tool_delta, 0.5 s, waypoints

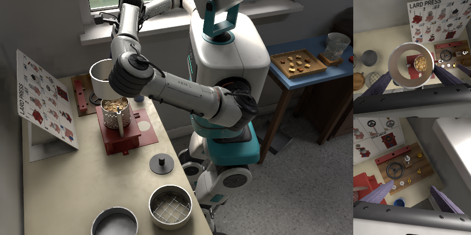R -233 834 1153, -33 94 9, 25 0 97, 128. L -187 648 810, -26 96 -11, -35 1 94, 126. Base. Camera 997, 3 72 69, 100 -4 0

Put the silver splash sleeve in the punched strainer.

R500500500500500500500 L473561565499501499473 B500500500
